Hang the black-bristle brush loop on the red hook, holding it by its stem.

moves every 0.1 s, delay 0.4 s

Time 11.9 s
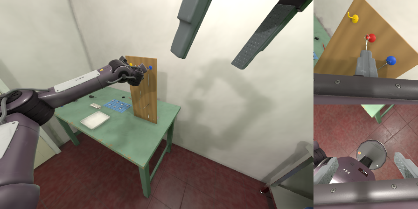C533 R519507288472595515589520540110e580487228 L470544419491514599583446515000e408541308

hold
hold
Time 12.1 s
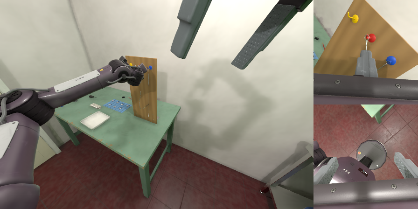C533 R519507288472595515589520540110e580487228 L470544419491514599583446515000e408541308

hold
hold
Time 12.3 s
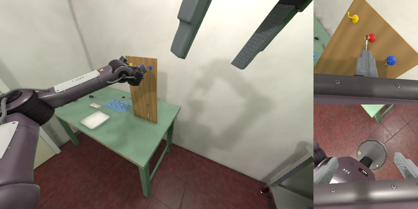C533 R519507288472595515589520540110e580487228 L470544419491514599583446515000e408541308

hold
hold
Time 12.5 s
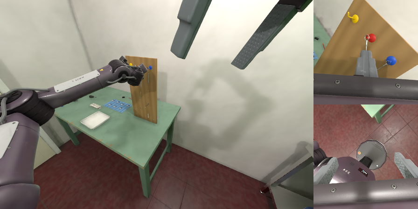C533 R519507288472595515589520540110e580487228 L470544419491514599583446515000e408541308

hold
hold
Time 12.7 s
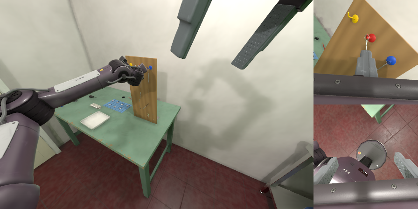C533 R519507288472595515589520540110e580487228 L470544419491514599583446515000e408541308

hold
hold
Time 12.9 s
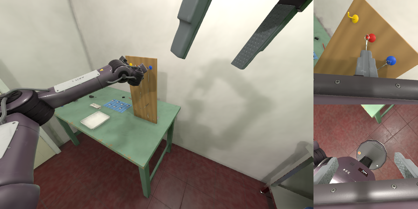C533 R519507288472595515589520540110e580487228 L470544419491514599583446515000e408541308

hold
hold
